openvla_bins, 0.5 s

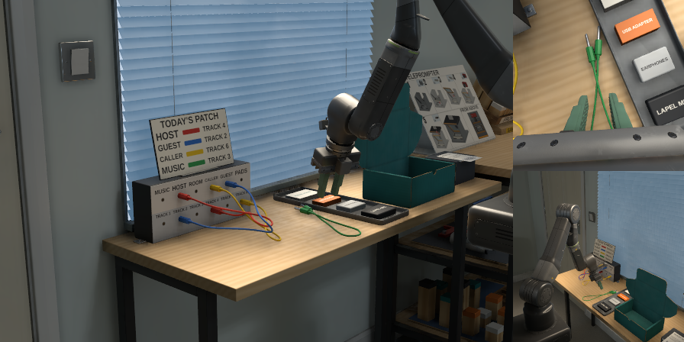R 180 51 1836, -15 84 51, 88 -12 45, 30. Base. Camera 552, -1 -97 -23

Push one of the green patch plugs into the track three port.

105 117 160 130 102 124 70 128 128 128
